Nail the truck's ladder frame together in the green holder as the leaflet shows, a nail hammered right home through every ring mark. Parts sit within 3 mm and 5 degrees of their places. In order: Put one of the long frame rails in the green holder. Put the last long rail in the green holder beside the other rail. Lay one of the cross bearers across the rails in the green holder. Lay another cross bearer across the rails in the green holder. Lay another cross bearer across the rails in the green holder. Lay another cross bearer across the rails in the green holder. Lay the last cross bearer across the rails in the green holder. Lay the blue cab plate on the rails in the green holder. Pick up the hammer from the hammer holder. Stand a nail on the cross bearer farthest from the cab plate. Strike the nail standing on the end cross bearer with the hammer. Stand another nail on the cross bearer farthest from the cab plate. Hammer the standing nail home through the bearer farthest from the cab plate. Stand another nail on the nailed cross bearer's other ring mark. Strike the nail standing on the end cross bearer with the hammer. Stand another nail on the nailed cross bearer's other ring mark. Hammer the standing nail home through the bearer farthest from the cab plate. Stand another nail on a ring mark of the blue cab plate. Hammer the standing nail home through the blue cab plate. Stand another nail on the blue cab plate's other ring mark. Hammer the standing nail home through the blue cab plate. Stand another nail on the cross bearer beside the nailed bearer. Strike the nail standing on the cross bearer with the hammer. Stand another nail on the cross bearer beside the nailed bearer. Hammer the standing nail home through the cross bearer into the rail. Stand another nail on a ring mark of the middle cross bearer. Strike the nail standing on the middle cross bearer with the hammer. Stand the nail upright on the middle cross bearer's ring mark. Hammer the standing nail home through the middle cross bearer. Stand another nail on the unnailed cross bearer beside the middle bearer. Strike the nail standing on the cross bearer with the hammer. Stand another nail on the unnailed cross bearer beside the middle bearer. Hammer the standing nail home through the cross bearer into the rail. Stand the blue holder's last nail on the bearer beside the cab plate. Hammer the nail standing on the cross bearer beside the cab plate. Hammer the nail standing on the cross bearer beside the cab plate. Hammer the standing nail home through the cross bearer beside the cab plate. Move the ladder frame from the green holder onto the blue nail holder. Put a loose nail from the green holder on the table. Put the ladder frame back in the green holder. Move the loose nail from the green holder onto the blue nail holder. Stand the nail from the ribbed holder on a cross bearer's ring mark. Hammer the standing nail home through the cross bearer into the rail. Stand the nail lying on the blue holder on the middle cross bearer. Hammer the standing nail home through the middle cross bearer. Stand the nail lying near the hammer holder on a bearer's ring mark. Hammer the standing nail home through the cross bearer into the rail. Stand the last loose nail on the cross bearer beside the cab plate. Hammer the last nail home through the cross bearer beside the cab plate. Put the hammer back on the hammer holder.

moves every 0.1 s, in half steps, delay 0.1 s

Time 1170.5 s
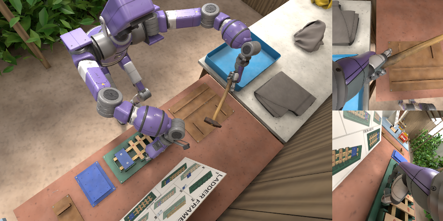C565 R503732300493599508421500438007t518530607i518562608m506543574r490541567e456670336 L593715398429570501437435542000t564403579i522462563m505459552r488459547e569670469

Rt500499500i500498500m500501500
Rt500502500
Rt501506498i501495498m500500499r500500499
R500506500t500502500i500501500m500500501r500500501
